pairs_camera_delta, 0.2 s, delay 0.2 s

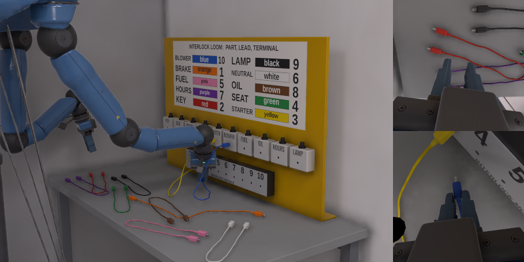R 24 180 2031, -1 75 67, 100 -2 3, 13. L -436 71 2180, 25 93 28, 41 16 -90, 24. Base. Camera 596, -2 -98 -18

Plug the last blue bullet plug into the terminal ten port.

R: position x=-11 y=-69 z=-69 rotation rx=+0.2 ry=+11.7 rz=+2.0 grip=-13 | L: position x=-1 y=+0 z=-1 rotation rx=+0.0 ry=+0.0 rz=+0.0 | base forward=+0 left=+0 turn_left=+0.0
